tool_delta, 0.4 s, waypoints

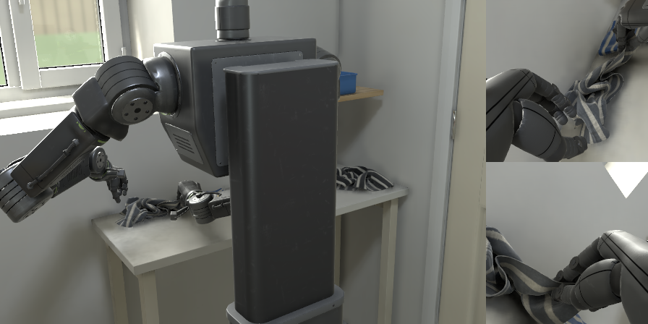R -206 563 1509, -28 64 71, -23 -77 60, 0, tips 13 34 105, 20 41 105, 4 41 106, -11 39 102, -23 40 92. L -360 498 1377, 4 97 24, -18 24 -95, 22, tips 13 -22 105, 18 -57 105, 4 -57 105, -11 -57 102, -24 -59 92. Base. Camera 1420, -1 29 96, 100 3 0

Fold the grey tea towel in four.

R477487464502511490500t502524489i496487493m500492496r500500500l500500500 L508501504503499496500t500500500i500500500m500500500r500500500l500500500 B500500500
